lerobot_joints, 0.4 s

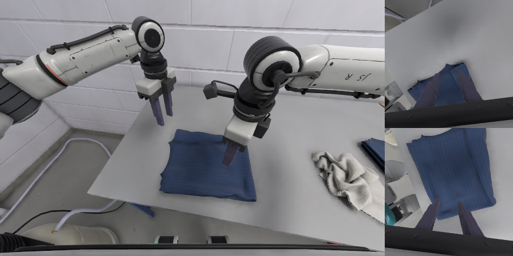R joints 101 37 -88 122 -78 92 28, 346 -115 951, 0 -1 -100, 84 -54 0, 47. L joints 91 24 -80 84 90 -101 -56, 503 102 954, -1 0 -100, 90 -45 -1, 47. Torso joints 321. Base. Head 0 48. Camera 149 0 1288, 67 0 -74, 0 -100 0
{"right_j1.pos": 100.8, "right_j2.pos": 36.8, "right_j3.pos": -88.5, "right_j4.pos": 122.4, "right_j5.pos": -78.3, "right_j6.pos": 92.4, "right_j7.pos": 28.4, "right_grip.pos": 37, "left_j1.pos": 91.2, "left_j2.pos": 23.6, "left_j3.pos": -79.6, "left_j4.pos": 83.9, "left_j5.pos": 90.1, "left_j6.pos": -101.4, "left_j7.pos": -56.0, "left_grip.pos": 37, "t1.pos": 320.8, "forward.pos": 0.0, "left.pos": 0.0, "turn_left.pos": 0.0, "pan.pos": -0.1, "tilt.pos": 48.1}

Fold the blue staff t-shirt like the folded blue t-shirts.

{"right_j1.pos": 100.7, "right_j2.pos": 29.1, "right_j3.pos": -89.7, "right_j4.pos": 121.0, "right_j5.pos": -79.3, "right_j6.pos": 90.0, "right_j7.pos": 46.8, "right_grip.pos": 39, "left_j1.pos": 90.7, "left_j2.pos": 23.4, "left_j3.pos": -81.0, "left_j4.pos": 83.6, "left_j5.pos": 89.6, "left_j6.pos": -99.0, "left_j7.pos": -70.0, "left_grip.pos": 40, "t1.pos": 320.4, "forward.pos": 0.0, "left.pos": -0.1, "turn_left.pos": 0.0, "pan.pos": -0.1, "tilt.pos": 48.1}
